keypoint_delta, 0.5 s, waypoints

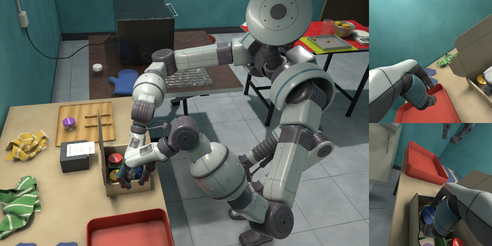R -149 989 923, -4 100 1, -30 -1 -95, 35, tips 22 20 153, 22 95 154, 9 56 79. L -119 801 707, -16 99 -4, 96 17 22, 22, tips 22 -37 153, 30 -79 154, 6 -80 155. Base. Camera 1047, 3 62 79, 100 -5 0

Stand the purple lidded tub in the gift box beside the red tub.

R500501500502499506498499493t500495500i500505500m500500507 L500500500496499499504501501t500499500i500501500m500500500 B500500500
